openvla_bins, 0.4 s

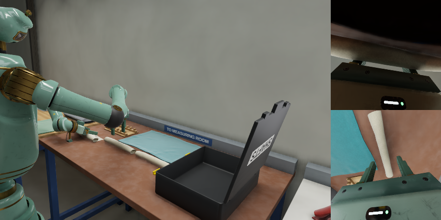R -256 116 1220, -5 97 24, -65 15 -75, 59. L -462 135 1414, 57 26 78, -76 -20 62, 78. Base. Camera 509, 4 -97 -24

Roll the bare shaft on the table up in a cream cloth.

128 128 128 128 128 128 137 124 122 122 127 128 128 181 128 128 128
